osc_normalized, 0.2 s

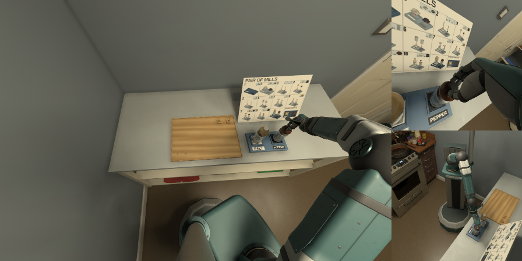R 614 340 182, -4 13 -99, 94 33 0, 18, tips 13 29 124, 24 61 125, 7 63 125. Base. Head 62 62. Camera -30 230 885, 22 42 -88, 88 -47 0

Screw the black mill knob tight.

[0.001, -0.008, 0.002, 0.166, 0.045, -0.222, 0.93, 0.000, 0.000, 0.000, 0.000, 0.000, 0.000, -0.005, -0.007, -0.005, 0.000, 0.000, 0.000, 0.000, 0.000]
